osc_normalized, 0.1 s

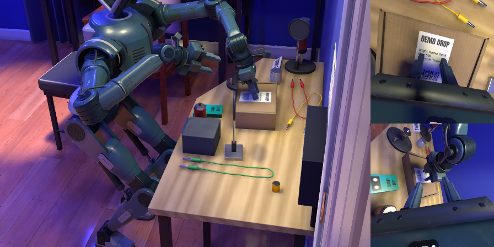R 436 -123 1033, 59 68 -44, 54 8 84, 45. L 570 -22 884, 33 5 -94, 17 -99 1, 36. Base. Camera 924 -1704 1848, -30 79 -54, 94 33 -4

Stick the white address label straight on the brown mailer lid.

[-0.003, 0.000, 0.003, 0.000, 0.000, 0.000, 0.18, -0.001, 0.000, 0.009, 0.000, 0.000, 0.000, 0.34, 0.000, 0.000, 0.000]
